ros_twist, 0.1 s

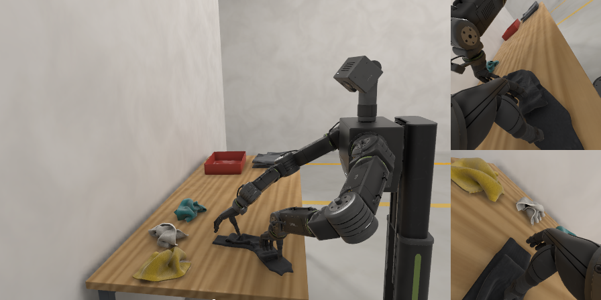R 585 38 44, 3 -1 -100, 99 -13 3, 81, tips 13 -11 103, 18 90 104, 3 90 105, -11 90 102, -24 88 86. L 381 183 44, 1 -2 -100, -49 87 -3, 66, tips 12 0 104, 18 -78 105, 4 -79 105, -11 -79 102, -23 -80 90. Base. Camera 302 1256 676, 21 -95 -22, -98 -20 -6

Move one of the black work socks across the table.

right_twist: {linear: {x: 0.000, y: 0.000, z: 0.000}, angular: {x: 0.00, y: 0.00, z: 0.00}}
right_gripper: {position: 0.081}
right_thumb: {thumb_x: 0.000, thumb_y: 0.000, thumb_z: 0.000}
right_index: {index_x: 0.000, index_y: 0.000, index_z: 0.000}
right_middle: {middle_x: 0.000, middle_y: 0.000, middle_z: 0.000}
right_ring: {ring_x: 0.000, ring_y: 0.000, ring_z: 0.000}
right_little: {little_x: 0.000, little_y: 0.000, little_z: 0.000}
left_twist: {linear: {x: 0.000, y: 0.000, z: 0.000}, angular: {x: 0.00, y: 0.00, z: 0.00}}
left_gripper: {position: 0.066}
left_thumb: {thumb_x: 0.000, thumb_y: 0.000, thumb_z: 0.000}
left_index: {index_x: 0.000, index_y: 0.000, index_z: 0.000}
left_middle: {middle_x: 0.000, middle_y: 0.000, middle_z: 0.000}
left_ring: {ring_x: 0.000, ring_y: 0.000, ring_z: 0.000}
left_little: {little_x: 0.000, little_y: 0.000, little_z: 0.000}
cmd_vel: {linear: {x: 0.000, y: 0.000}, angular: {z: 0.00}}
